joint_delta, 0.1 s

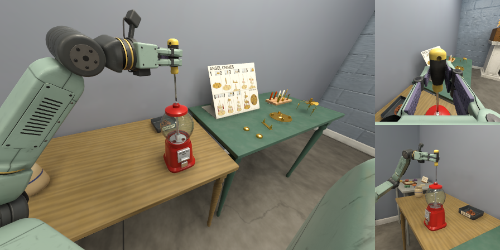R joints -41 95 39 112 77 51 -12, 636 -259 480, 31 -95 -10, -95 -31 -1, 31. Torso joints 616. Base. Camera 230 -49 519, 70 -46 -55, -55 -83 0

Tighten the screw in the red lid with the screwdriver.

R450553520559623473326488 T503
